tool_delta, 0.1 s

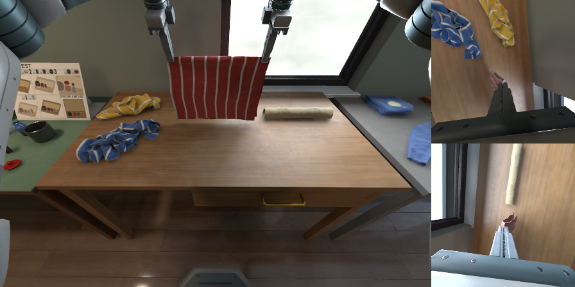R 189 209 667, 0 95 31, -1 31 -95, 3. L -173 209 670, 0 95 31, 1 -31 95, 3. Base. Head 0 45. Camera 1330, 0 71 70, 100 0 0

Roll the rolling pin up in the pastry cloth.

R500500500500500500497 L500500500500500500498 B500500500 E500499
